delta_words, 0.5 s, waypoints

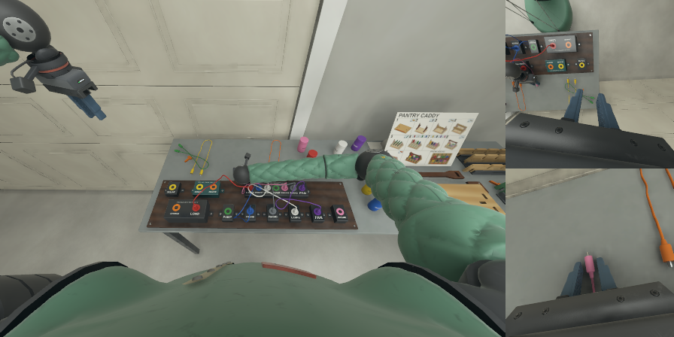R -42 801 559, 0 77 64, 100 0 0, 27. L -463 321 426, 0 100 0, -96 0 28, 27. Base. Head 0 54. Camera 818, 0 81 58, 100 0 0

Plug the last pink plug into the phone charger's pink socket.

R down 3 away 2 L right 0 B500500500 E500500
